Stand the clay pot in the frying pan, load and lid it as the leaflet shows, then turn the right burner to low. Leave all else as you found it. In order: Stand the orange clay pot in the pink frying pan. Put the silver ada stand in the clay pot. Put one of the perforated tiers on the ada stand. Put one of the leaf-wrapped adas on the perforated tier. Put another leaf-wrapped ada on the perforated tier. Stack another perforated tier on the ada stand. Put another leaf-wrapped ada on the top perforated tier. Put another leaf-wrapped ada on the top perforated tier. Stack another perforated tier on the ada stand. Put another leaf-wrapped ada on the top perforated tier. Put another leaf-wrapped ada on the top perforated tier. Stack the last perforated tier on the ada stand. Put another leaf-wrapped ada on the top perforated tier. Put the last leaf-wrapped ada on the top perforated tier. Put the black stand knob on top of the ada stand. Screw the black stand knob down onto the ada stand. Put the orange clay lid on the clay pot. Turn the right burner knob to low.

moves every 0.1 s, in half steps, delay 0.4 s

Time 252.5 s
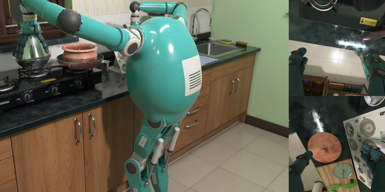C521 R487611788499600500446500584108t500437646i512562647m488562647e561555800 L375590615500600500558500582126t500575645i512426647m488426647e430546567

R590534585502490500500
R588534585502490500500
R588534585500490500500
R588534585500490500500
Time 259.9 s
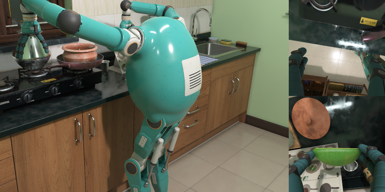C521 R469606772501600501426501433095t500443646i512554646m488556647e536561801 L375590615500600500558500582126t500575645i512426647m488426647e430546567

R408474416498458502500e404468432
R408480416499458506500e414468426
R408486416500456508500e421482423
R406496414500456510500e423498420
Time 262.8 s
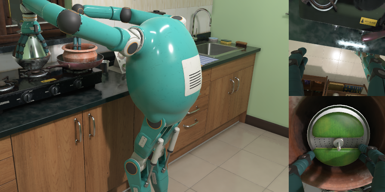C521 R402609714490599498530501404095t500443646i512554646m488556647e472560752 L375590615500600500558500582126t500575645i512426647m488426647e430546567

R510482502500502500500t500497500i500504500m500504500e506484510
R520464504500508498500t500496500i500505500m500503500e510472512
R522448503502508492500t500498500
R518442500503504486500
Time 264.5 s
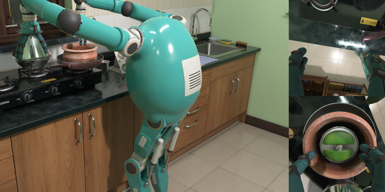C521 R413594718500600500528500404093t500445646i512555647m488555647e476552756 L375590615500600500558500582126t500575645i512426647m488426647e430545567

R594512584500510498500t500508493i500489489m500489487
R592528584498510498500t500509490i500489494m500489492
R591534581498510498500t500512487i500490498m500489497
R591540581500510498500t500511490i500495500m500494500
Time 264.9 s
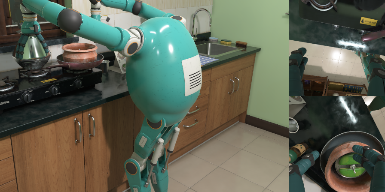C521 R432594736499600500520500402071t500452646i512539641m488541643e492552778 L375590615500600500558500582126t500575645i512426647m488426647e430545567

R589540579500510498500t500508494i500496500m500495500e613516543
R589542579500510498500t500506498m500497500e618510532
R589544581500510498500t500505500e620506522
R587542581500508500500t500505500 Le500502500
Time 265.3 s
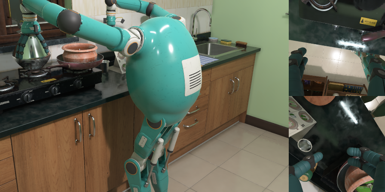C521 R452599754500600499513499401046t500464636i512526631m488527631e513556794 L375590615500600500558500582126t500575645i512426647m488426647e430546567

R589544579500508500500t500505500
R590540577500510500500t500506498i500498499m500498499
R590544577500510498500t500500499i500499500m500499500
R587542579500510500500t500501500m500501500
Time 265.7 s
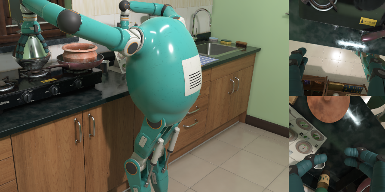C521 R471608771500600500505500400032t500473630i512522631m488522631e539559801 L375590615500600500558500582126t500575645i512426647m488426647e430545567

R587542579500510500500t500499501i500501500m500501500
R589542579500510500500
R590542577500510500500
R590542577500510500500
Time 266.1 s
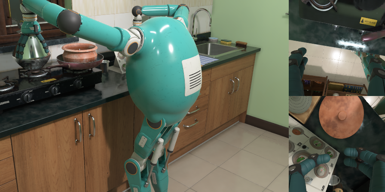C521 R491618788500600500499500400025t500479629i512521630m488521630e565557799 L375590615500600500558500582126t500575645i512426647m488426647e430546567

R590542577500510498500
R586540574502508500500
R580538567502508500500
R561532550
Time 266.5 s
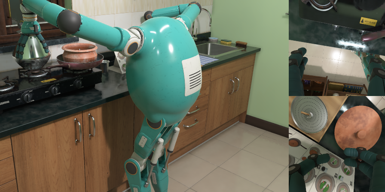C521 R510627805500600499491499400027t500478630i512522630m488522630e582552792 L375590615500600500558500582126t500575645i512426647m488426647e430546567

R538526533500504498500
R517516516
R505506505500502500500
R500500500
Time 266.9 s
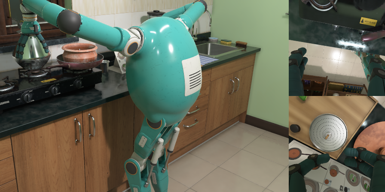C521 R529636821500600500485500401027t500478630i512522630m488522630e588548787 L375590615500600500558500582126t500575645i512426647m488426647e430546567

hold
R498504500
R498532500496500501500
R500562498491500502500
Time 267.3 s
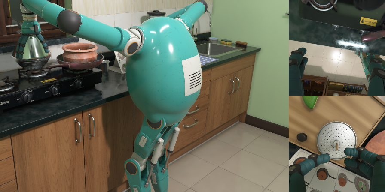C521 R534640826500600499483499401027t500478630i512522630m488522630e589549787 L375590615500600500558500582126t500575645i512426647m488426647e430546567

R502574498491500502500
R502570500493500503500
R500560498496500501500
R498544498
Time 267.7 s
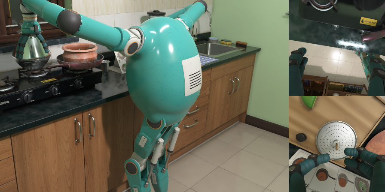C521 R534642826500600498483498402027t500478630i512522630m488522630e588550788 L375590615500600500558500582126t500575645i512426647m488426647e430546567

R500524500
hold
hold
hold
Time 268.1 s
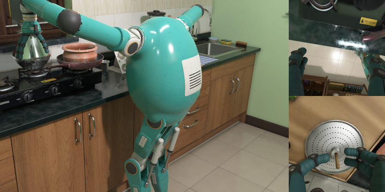C521 R534657825499600493483493402027t500478630i512522630m488522630e584557792 L375590615500600500558500582126t500575645i512426647m488426647e430546567

Rt500505500i500495500m500495500
hold
Rt500505500
Rt500498500i500495500m500495500
Ri500495500m500495500
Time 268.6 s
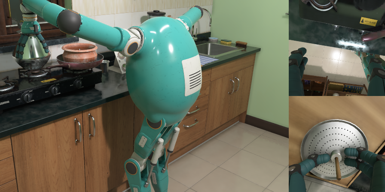C521 R534660825499600493483493402027t500478630i512522630m488522630e584559793 L375590615500600500558500582126t500575645i512426647m488426647e430546567

Rm500495500
Ri500495500m500495500
Ri500495500m500495500
Ri500495500m500495500
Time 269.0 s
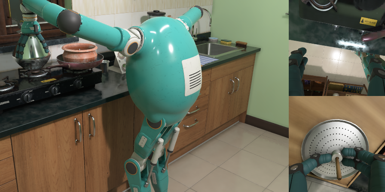C521 R534660826499600493483493402018t500481630i512517630m488517630e584559793 L375590615500600500558500582126t500575645i512426647m488426647e430546567

Rt500505498i500498499m500498499
Rt500512495i500494496m500494496
Rt500518491i500490493m500489493
Rt500517490i500487492m500487491
Rt500518490i500485491m500485491
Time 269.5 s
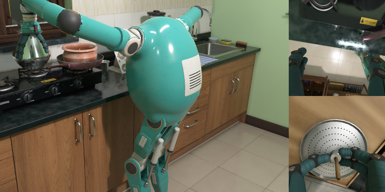C521 R534660825499600493483493402015t500478630i512511631m488510631e584559793 L375590615500600500558500582126t500575645i512426647m488426647e430546567

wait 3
R500494500
R500484500
R500458500
R500432500
R498412500
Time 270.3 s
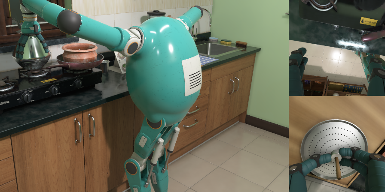C521 R534660826498600493483493402013t500482630i512512631m488511631e584559793 L375590615500600500558500582126t500575645i512426647m488426647e430546567

R493406494
R469416475500496500500
R443432453502494498500
R422446434502492498500
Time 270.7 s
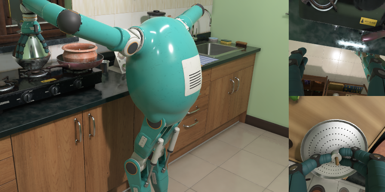C521 R534651826498600493483493402013t500482630i512512631m488512631e586554791 L375590615500600500558500582126t500575645i512426647m488426647e430546567

R410454423504490499500i500484490m500484490
R405458420504490499500
R405460420504490499500e448524534
R405460420504490501500e433522536 Le500500500
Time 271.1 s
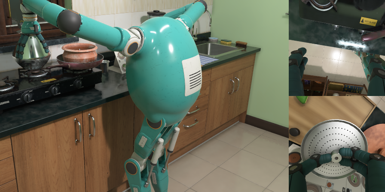C521 R528634820499600494485494401013t500482630i512512631m488512631e588549787 L375590615500600500558500582126t500575645i512426647m488426647e430546567

R405458420504490501500
R407458418502490498500
R407460418500490498500
R407460420500490500500
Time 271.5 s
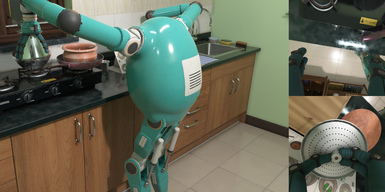C521 R508624803500600498492498400013t500482630i512512631m488512631e580553793 L375590615500600500558500582126t500575645i512426647m488426647e430545567

R407458418500490502500e381508511
R408458416500490502500e376496497
R408458416500490500500e374492487
R407458418500490500500e375490474
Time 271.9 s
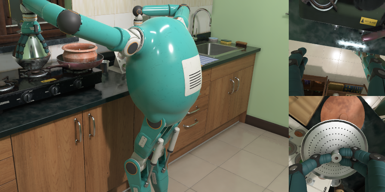C521 R488615785501600500500500400013t500482630i512512631m488512631e560558800 L375590615500600499558500582126t500575645i512426647m488426647e430546567

R409462419500490500500e379488465
R409462419500490500500e383482454
R408462416498490502500e390480443
R406466416498490502500
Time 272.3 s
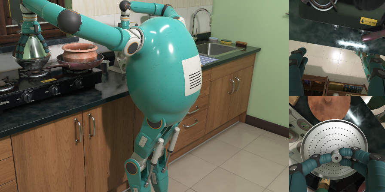C521 R467606767500600500507500400013t500482630i512512631m488512631e533558800 L375590615500600499558500582126t500575645i512426647m488426647e430546567

R406478414498490502500
R404490413496490499500
R402496415494490499500
R404500415494488501500
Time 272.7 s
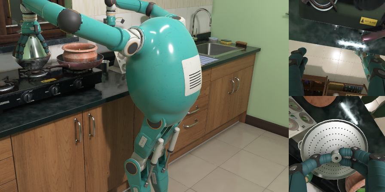C521 R447598750501600500514500401013t500482630i512512631m488512631e507555790 L375590615500600499558500582126t500575645i512426647m488426647e430545567

R407502418493488503500e431494397
R421506429494492501500e445496404 Le500498500
R438512445496494501500e460504422
R463528471e476516458 Le502498500
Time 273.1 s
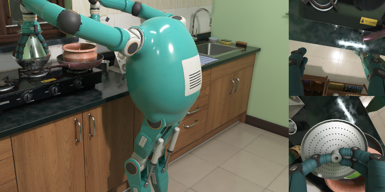C521 R426595731502600497522496402013t500482630i512512631m488512631e486554772 L375590615500600499558500582126t500575645i512426647m488426647e430546567

R484534490e492518490
R496526499e499512504
Rt500517491m500483489
hold
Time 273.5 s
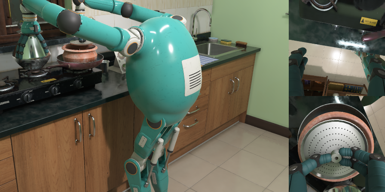C521 R410596715504600493528492404013t500482630i512512631m488512631e473554751 L375590615500600500558500582126t500575645i512426647m488426647e430545567

hold
hold
R500504500498500500500
R500510500
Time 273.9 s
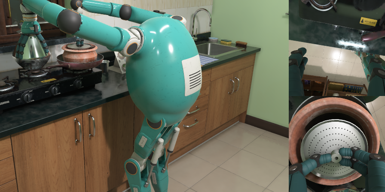C521 R408601714503600493529492405013t500482630i512512631m488511631e472556750 L375590615500600500558500582126t500575645i512426647m488426647e430545567

R500512500496500501500
R500510500
R500510500
R500510500
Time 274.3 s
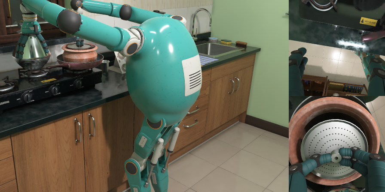C521 R408602714503600492529492405013t500482630i512512631m488511631e472556750 L375590615500600500558500582126t500575645i512426647m488426647e430546567

R500512500
R500512500
R500512500
R500510500
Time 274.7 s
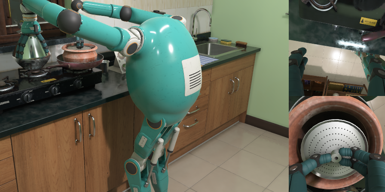C521 R407604714502600490529490405013t500482630i512512631m488511631e472558751 L375590615500600500558500582126t500575645i512426647m488426647e430546567

R500510500
R500510500
R500512500
R500510500
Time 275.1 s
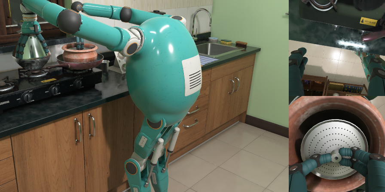C521 R407607714502600490529490405013t500482630i512512631m488511631e472560752 L375590615500600500558500582126t500575645i512426647m488426647e430546567

R500510500
hold
R500502500
hold
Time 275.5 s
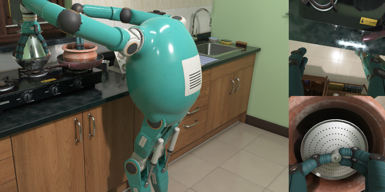C521 R407609714502600490529490405013t500482630i512512631m488511631e472561752 L375590615500600500558500582126t500575645i512426647m488426647e430546567

hold
R500500500500496500500t500510495i500491494m500490494
R500500500500494500500t500501500i500499500m500499500
R500500500500494500500t500499500i500501500m500501500
R500494500502494500500t500497500i500503500m500503500
R500468498506500501500t500496500i500504500m500504500
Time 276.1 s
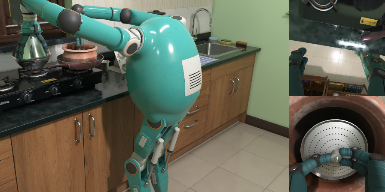C521 R407610714502600490529490405013t500482630i512512631m488511631e472562752 L375590615500600500558500582126t500575645i512426647m488426647e430546567

R504438501510510502500t500493500i500509499m500510499
R519422514512518501500t500487500i500516499m500517499
R539426535512522501500t500485506i500522507m500523507e526446532
R565454559508532502500t500479514i500521514m500521514
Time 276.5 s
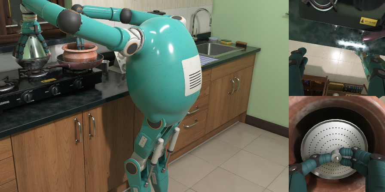C521 R408610714502600491533491406016t500480630i512513632m488513632e472562752 L375590615500600500558500582126t500575645i512426647m488426647e430546567

R587486579504542501500t500476514i500522513m500522513
R597502589500548498500t500472509i500526509m500526509
R598504587498548498500t500483503e584502600
R596508585498548498500i500514501m500514501e593502590
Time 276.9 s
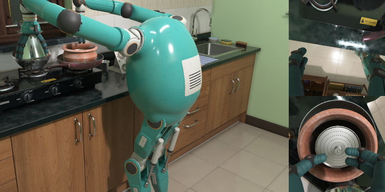C521 R412595717501600499522499403042t500469631i512527632m488528633e475552754 L375590615500600500558500582126t500575645i512426647m488426647e430546567

R596514585498548498500t500497500e599506581
R594522586500548498500e603510574 Le502498500
R594530584500546498500e607512564
R594534584498546498500e613514556
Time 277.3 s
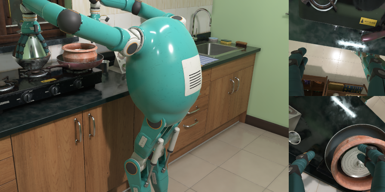C521 R431594735500600500489500401101t500439646i512557647m488557647e491551777 L375590615500600500558500582126t500575645i512426647m488426647e430545567

R593532582498546498500e619510545
R593534582500546498500
R593534582500546498500
R593534582500546500500
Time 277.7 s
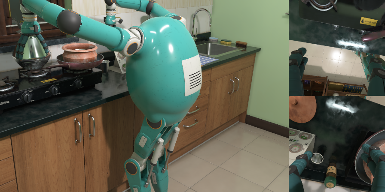C521 R452598753500600500455500411109t500436646i512562646m488562647e513553793 L375590615500600500558500582126t500575645i512426647m488426647e430546567

R593534580500546500500
R595534578500546498500
R598534575500544498500
R599534571500546500500
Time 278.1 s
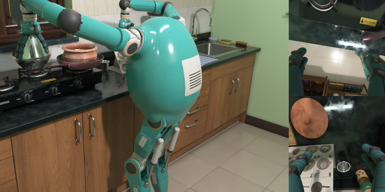C521 R472605771500600500427500432109t500436646i512562646m488563647e540555801 L375590615500600500558500582126t500575645i512426647m488426647e430545567

R602534567500546500500
R604534566500546498500
R607534564500546498500
R608534561500546500500
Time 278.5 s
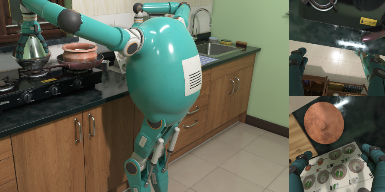C521 R493613788500600499408500460109t500436646i512562646m488563647e567554798 L375590615500600500558500582126t500575645i512426647m488426647e430545567

R608534557502544500500e559472447
R611534555502544500500e550478452
R611532555500546500500
R611534553500546498500
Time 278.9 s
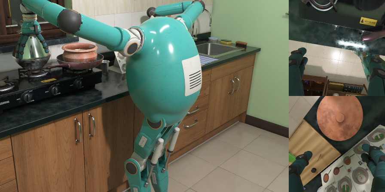C521 R516620803500600499400500494109t500436646i512562646m488563647e587548788 L375590615500600500558500582126t500575645i512426647m488426647e430545567

R611534553500544498500
R611534553500544500500
R607536552500544500500
R591548545500540498500
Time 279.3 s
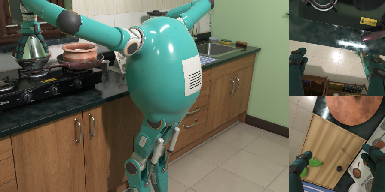C521 R540628815500600499404500528109t500436646i512562646m488563647e598542777 L375590615500600500558500582126t500575645i512426647m488426647e429546567

R568560533500530498500
R541560519502516498500
R517552508
R504530501
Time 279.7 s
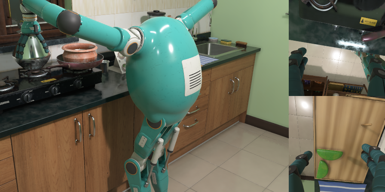C521 R564635826499600499419500558109t500436646i512562646m488563647e601540773 L375590615500600500558500582126t500575645i512426647m488426647e429546567

R500510498500500500500
hold
hold
R498516500
